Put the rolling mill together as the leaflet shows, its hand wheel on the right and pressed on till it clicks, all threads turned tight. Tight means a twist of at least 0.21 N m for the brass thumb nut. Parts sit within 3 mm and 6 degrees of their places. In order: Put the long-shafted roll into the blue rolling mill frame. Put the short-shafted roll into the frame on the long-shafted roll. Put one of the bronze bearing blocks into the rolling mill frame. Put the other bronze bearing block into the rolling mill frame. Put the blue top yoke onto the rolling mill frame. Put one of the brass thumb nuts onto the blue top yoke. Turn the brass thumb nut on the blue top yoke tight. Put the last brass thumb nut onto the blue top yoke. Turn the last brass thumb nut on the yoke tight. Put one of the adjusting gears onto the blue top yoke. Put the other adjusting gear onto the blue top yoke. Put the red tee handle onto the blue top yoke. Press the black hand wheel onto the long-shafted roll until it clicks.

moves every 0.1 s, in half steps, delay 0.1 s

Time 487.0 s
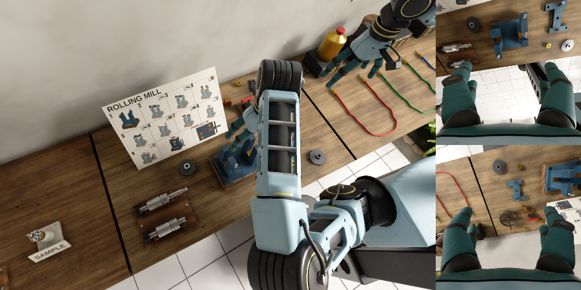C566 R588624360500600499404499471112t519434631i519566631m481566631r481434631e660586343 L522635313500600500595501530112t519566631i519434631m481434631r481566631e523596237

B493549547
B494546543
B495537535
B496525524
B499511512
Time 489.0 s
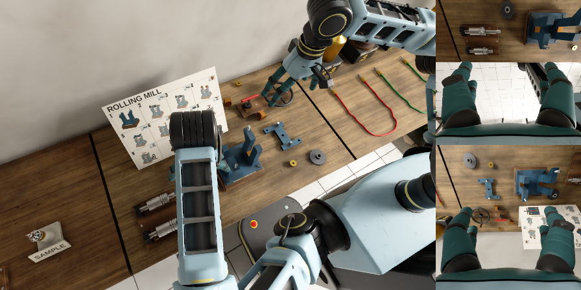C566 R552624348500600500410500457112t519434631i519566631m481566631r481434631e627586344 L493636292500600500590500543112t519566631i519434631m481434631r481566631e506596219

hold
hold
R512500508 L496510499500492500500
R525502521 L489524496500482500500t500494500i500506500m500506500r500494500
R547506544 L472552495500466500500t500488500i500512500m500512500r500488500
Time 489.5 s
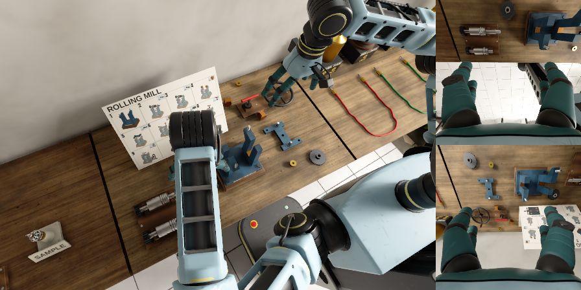C566 R553624349500600500410500457112t519434631i519566631m481566631r481434631e628586345 L492638293500600500589500546112t519565631i519435631m481435631r481565631e506596219

R564512569 L458578495500448500500t500488500i500512500m500512500r500488500
R583516594e574506545 L439604495499430502500t500489500i500511500m500511500r500489500
R597520609e584510546 L427624493499418502500t500489500i500511500m500511500r500489500
R607522618e589514543 L421636491499410502500t500489500i500511500m500511500r500489500
R611522620e586522540 L417640490501408503500t500490500i500511500m500511500r500489500
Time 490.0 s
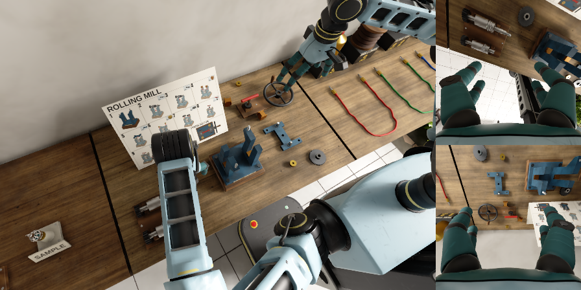C566 R569628368499600500410499457112t519434631i519566631m481566631r481434631e643588354 L479658292501600499558500581077t519546631i519453631m481453631r481547631e503597220

R603520611e573524534 L417640490501406504500t500497500i500505500m500505500r500495500
R590516598e559524525 L415642490501406504500t500485498i500524497m500524497r500476497
R568514575e543518518 L415642490499406504500t500496500i500506500m500506500r500494500
R549510551 L417640490499408504500t500483497i500524495m500524495r500476495
R529504528 L423630490501414504500t500505500i500492500m500492500r500508500
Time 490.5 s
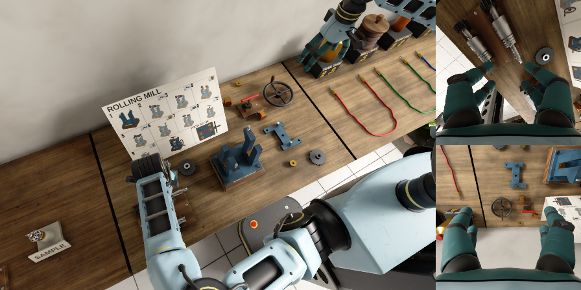C566 R585631387500600500410499457112t519434631i519566631m481566631r481434631e655592359 L462687291501600499497501600046t519532631i519470631m481470631r481530631e495603228

L433614491501424504500
L450588492501442504500t500510501
L464560495501458504500
L480534496501476503500
R504500499
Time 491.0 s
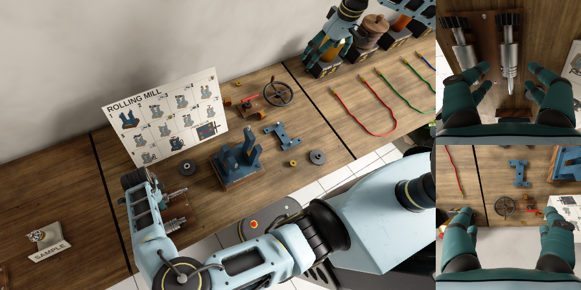C566 R587631388500600500410500457112t519434631i519566631m481566631r481434631e656592359 L451705290501600500458501591061t519539631i519462631m481462631r481538631e488614233

hold
hold
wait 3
R505498497 L505496497
hold
hold
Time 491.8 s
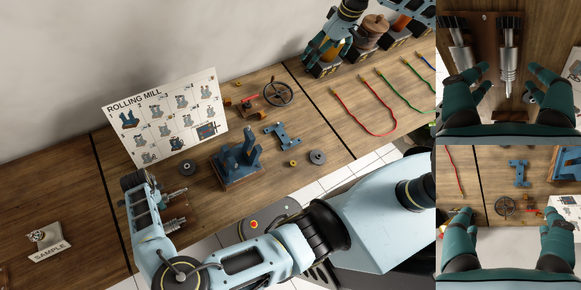C566 R587631388500600500410500457112t519434631i519566631m481566631r481434631e656592359 L451705290500600500456500590061t519539631i519461631m481461631r481539631e488614233

L504496499
hold
hold
hold
L503510497
L501522496
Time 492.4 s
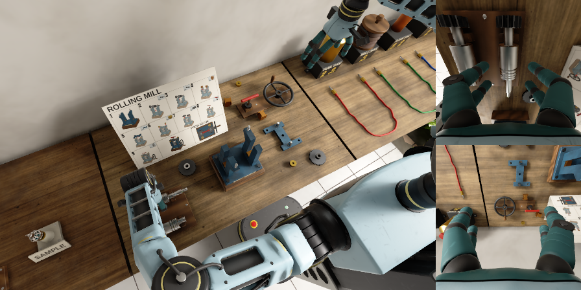C566 R587631388500600500410500457112t519434631i519566631m481566631r481434631e656592359 L451705290500600500456500590061t519539631i519461631m481461631r481539631e488614233

L499544496
L499560497e487540506
L501566496499500502500
L501560496
L503542499499500502500
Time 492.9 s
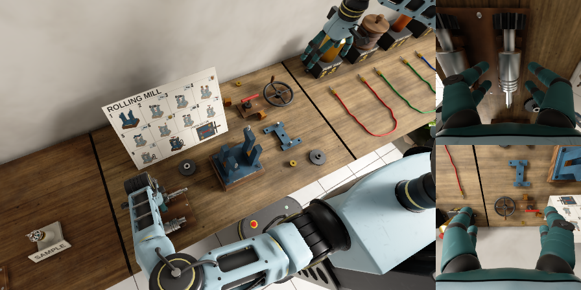C566 R587631388500600500410500457112t519434631i519566631m481566631r481434631e656593359 L451717289500600500457500590061t519539631i519461631m481461631r481539631e486621234

L503526499
R505500497
hold
hold
Lt500494500i500506500m500506500r500494500
Lt500488500i500512500m500512500r500488500
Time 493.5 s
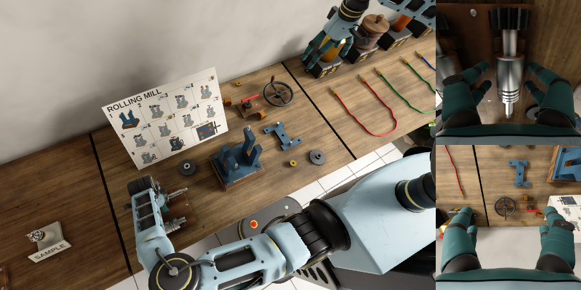C566 R587631388500600500410500457112t519434631i519566631m481566631r481434631e656593359 L451720289500600500456500590061t519539631i519461631m481461631r481539631e485625234

Lt500488500i500512500m500512500r500488500
Lt500488500i500512500m500512500r500488500
Lt500498500i500503500m500503500r500497500
Lt500486495i500521493m500521493r500478493
Lt500474489i500539481m500539481r500461481
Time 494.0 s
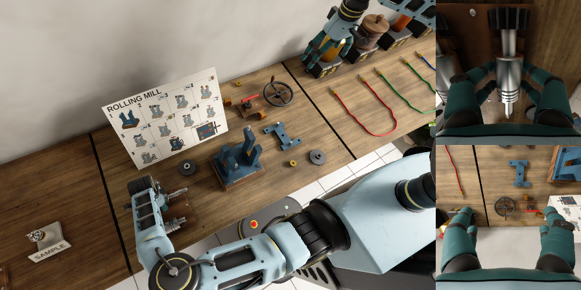C566 R587631388500600500410500457112t519434631i519566631m481566631r481434631e656593359 L451720289500600500457500590039t519528631i519472631m481472631r481528631e485625234

Lt500467484i500546472m500546472r500454472
Lt500469485i500545473m500545473r500455473
Lr500456474
Lt500470486
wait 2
L505490497
L505484497
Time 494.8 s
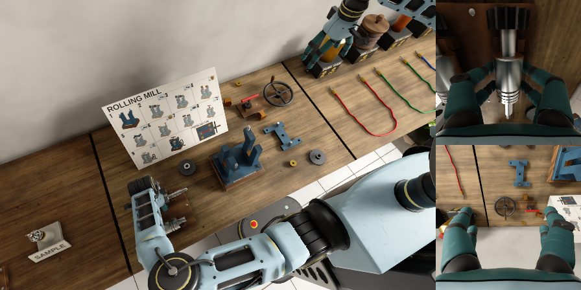C566 R587631388500600500410500457112t519434631i519566631m481566631r481434631e656593359 L451721289500600500457500590035t519525630i519474630m481474630r481525630e485625234

L504472499
L504456499
L508434501
L513416504
L530394512
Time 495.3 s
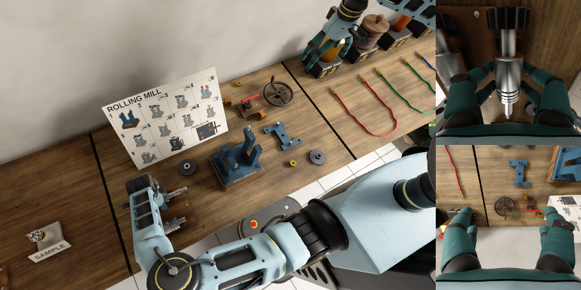C566 R587631388500600500410500457112t519434631i519566631m481566631r481434631e657593359 L451714289500600500456500590035t519525630i519474630m481474630r481525630e486618234

L546386521
L571382533
L591386544
L607386553
L614386558
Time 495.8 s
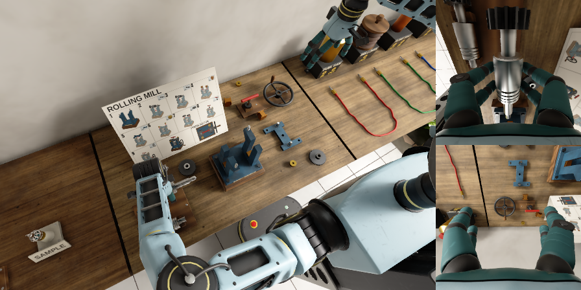C566 R587631388500600500410500457112t519434631i519566631m481566631r481434631e657593359 L464693296499600500456500590035t519525630i519474630m481474630r481525630e492604233

L620390559
L621396560
L627404562
L630414565
L638428567
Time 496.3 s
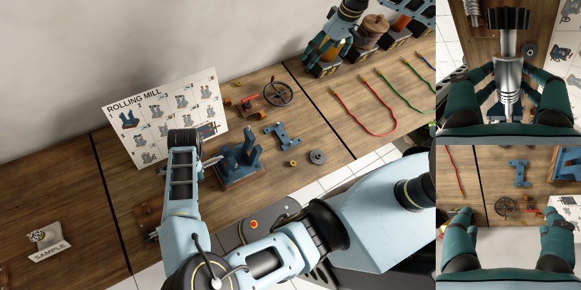C566 R587631388500600500410500457112t519434631i519566631m481566631r481434631e656593359 L488674309499600499456500590035t519525630i519474630m481474630r481525630e497594237

L641442571e516460574
L645458572e507474582
L641474571e494494591
L627494562e488508591
L607506551e487516586
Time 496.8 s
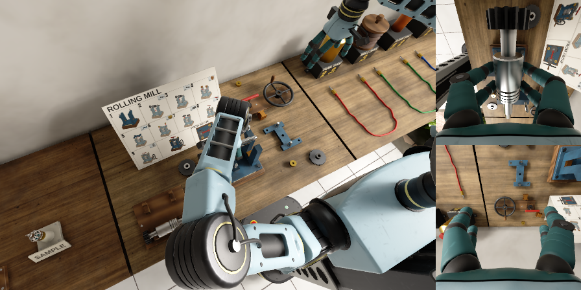C566 R587631389500600500410500457112t519434631i519566631m481566631r481434631e656592359 L515668323498600498457501590035t519525630i519474630m481474630r481525630e499588253

L579514536e489518568
L553514523e490518549
hold
L514498502
L506492500
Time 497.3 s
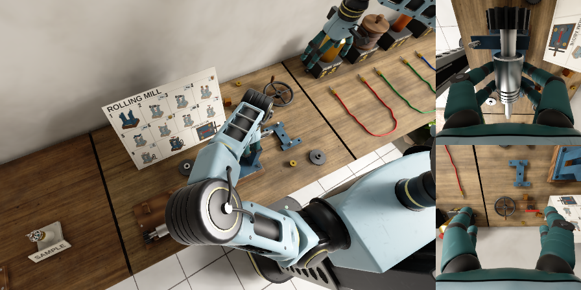C566 R587631389500600500410500457112t519434631i519566631m481566631r481434631e656592359 L526671329499600499457501590035t519525630i519474630m481474630r481525630e497591262

hold
hold
hold
L503500499
L503512499e492516512
L503522497e487522515
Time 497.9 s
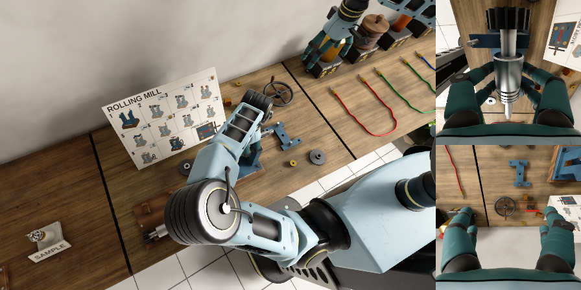C566 R587631388500600500410500457112t519434631i519566631m481566631r481434631e656592359 L526673329500600499457500590035t519525630i519474630m481474630r481525630e497592263

L503524497e485526514
L503522499
L503522499
L505530497t500471487i500545472
R505498497 L505544497e490524524
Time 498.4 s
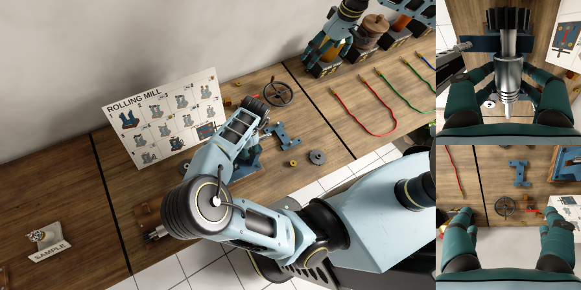C566 R587631388500600500410500457112t519434631i519566631m481566631r481434631e656592359 L526680329500600499457500590035t519525630i519474630m481474630r481525630e495595266

L505558497e484536529
L503570499
L503574497
L503574497
L503564497t500470486i500545473r500456474
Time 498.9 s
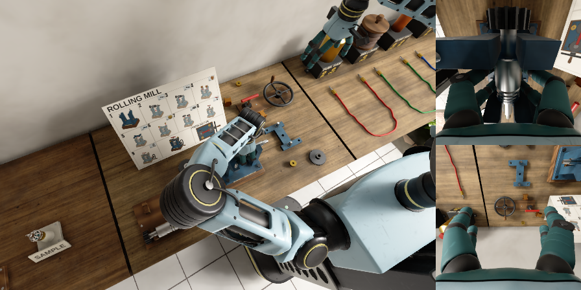C566 R587631388500600500410500457112t519434631i519566631m481566631r481434631e656592359 L526695329500600499457501590035t519525630i519474630m481474630r481525630e492602272

L503550497
L503530497
L503514497
hold
L503494499
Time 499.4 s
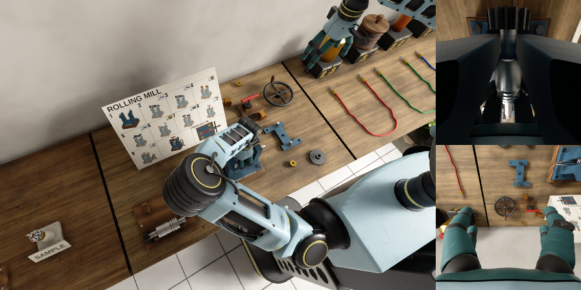C566 R587631388500600500410500457112t519434631i519566631m481566631r481434631e656592359 L526704329500600500457500590035t519525630i519474630m481474630r481525630e493604276

hold
hold
L503500499t500477491i500536483m500536483r500464483
Lt500492498i500513497m500513497r500487497
Lt500501500i500499500m500499500r500501500
Lt500503500i500497500m500497500r500503500
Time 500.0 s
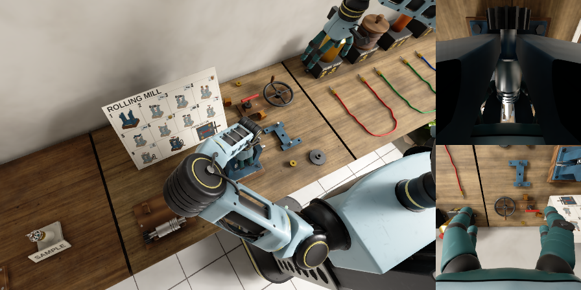C566 R587631388500600500410500457112t519434631i519566631m481566631r481434631e656592359 L526704329500600500457500590037t519526630i519473631m481473631r481526630e493604277

Lt500505500i500495500m500495500r500505500
Lt500509501i500492500m500492500r500509500
hold
Lt500504501r500505500
Li500498500
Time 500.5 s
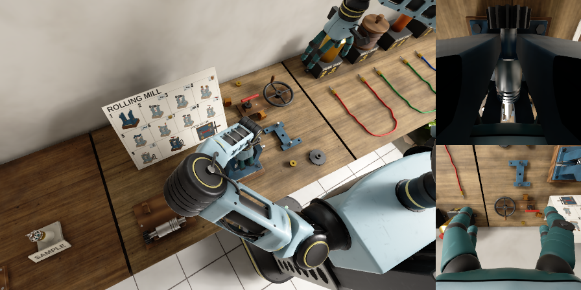C566 R587631388500600500410500457112t519434631i519566631m481566631r481434631e656592359 L526704329500600500457500590055t519536631i519464631m481464631r481536630e493604277

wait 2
L501492498
L501480498
L501458498t500501500
L503434499
L503408499e499480458
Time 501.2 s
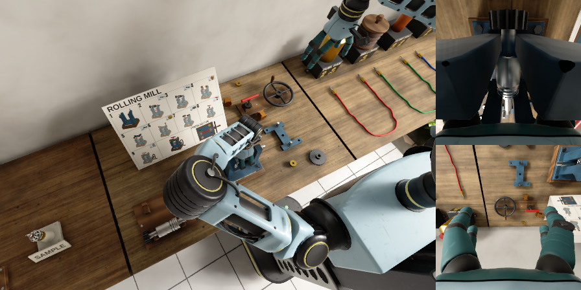C566 R587631388500600500410500457112t519434631i519566631m481566631r481434631e656592359 L526699329500600500456500590055t519536631i519464631m481464631r481536630e493602274

L503388499e499478451
L501374496
L497370495t500503500i500497500m500497500r500503500
L487376483
L472390470
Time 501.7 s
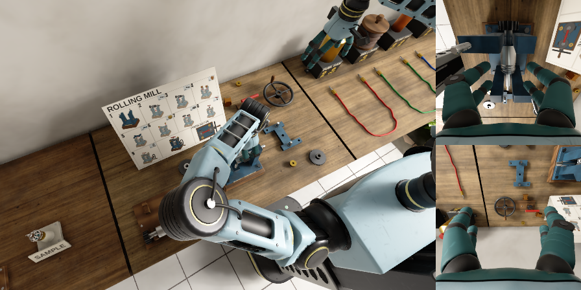C566 R587631388500600500410500457112t519434631i519566631m481566631r481434631e656592359 L525675328500600500456499590059t519538631i519463631m481462631r481537630e493597262

L446420445
L424454423e468560397
L405498404e460604384
L395534395e460652382
L394562392
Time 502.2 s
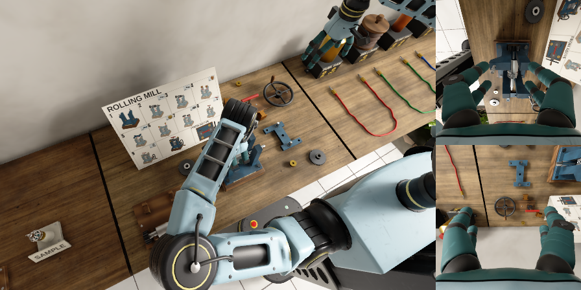C566 R587631388500600500410500457112t519434631i519566631m481566631r481434631e656593359 L510666314500600501456499590061t519539631i519462631m481461631r481538630e487612240

L397576395497502501500e500750410
L402586399e534740421
L403592397e563680422
L400592392e575606411
L396590387494496504500e576550407
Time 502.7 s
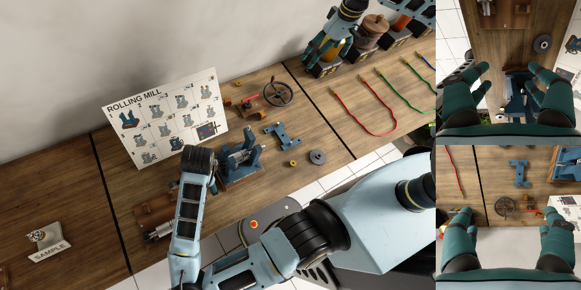C566 R587631388500600500410500457112t519434631i519566631m481566631r481434631e656592359 L489683294502600502458499591061t519539631i519462631m481461631r481538630e493655221

L394588386e571526416
L393586390e563518434
L402582399e553518452
L413572411
L434556430e529518482
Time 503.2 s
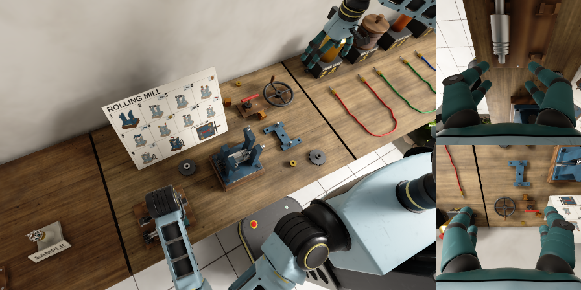C566 R587631388500600500410500457112t519434631i519566631m481566631r481434631e656592359 L468700273502600501456500590061t519539631i519462631m481461631r481538630e506660208

L455538450e520516492
L476520469
hold
hold
L501500498
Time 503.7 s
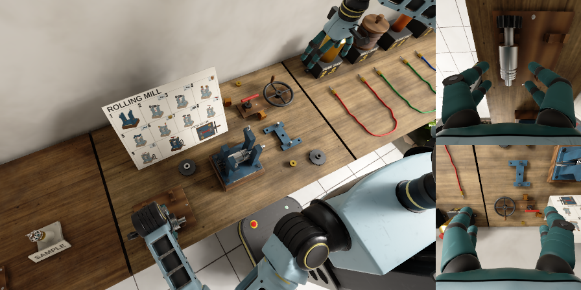C566 R587631388500600500410500457112t519434631i519566631m481566631r481434631e656592359 L462705267500600500456500590061t519539631i519462631m481461631r481538630e508663207

hold
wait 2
L503510499
L501524498
L501546498
L499560497
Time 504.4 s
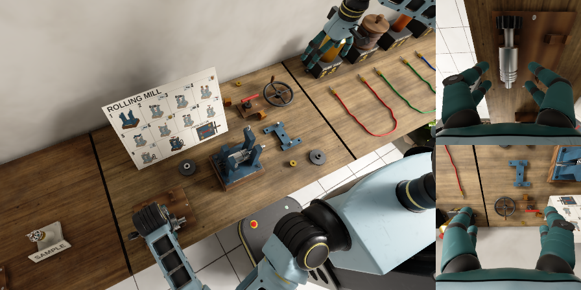C566 R587631388500600500410500457112t519434631i519566631m481566631r481434631e656592359 L462709267500600500456501590061t519539631i519462631m481461631r481538630e509663207

L501564498
L501558498
L503542499
L502526501
L502512501
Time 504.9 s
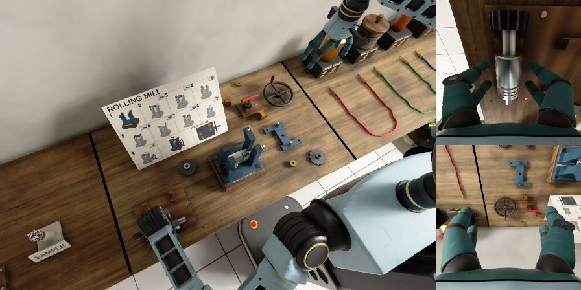C566 R587631388500600500410500457112t519434631i519566631m481566631r481434631e656592359 L461720267500600499456501590061t519539631i519462631m481461631r481538630e509664207

hold
L503500499
Lt500494500i500506500m500506500r500494500
Lt500488500i500512500m500512500r500488500
Lt500488500i500512500m500512500r500488500
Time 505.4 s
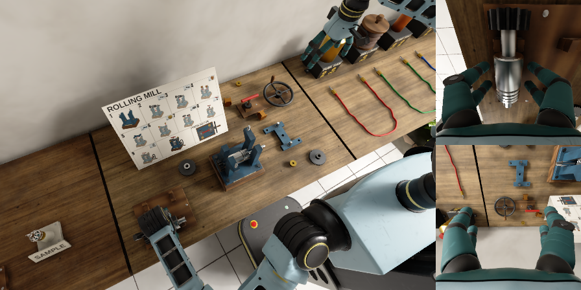C566 R587631388500600500410500457112t519434631i519566631m481566631r481434631e656592359 L461720267500600500456500590052t519534631i519466631m481466631r481534631e509664207

Lt500488500i500512500m500512500r500488500
Lt500497500i500505500m500504500r500496500
Lt500485495i500522493m500522493r500478493
Lt500473489i500540481m500540481r500461481
Lt500467484i500547472m500547472r500453472
Li500546472
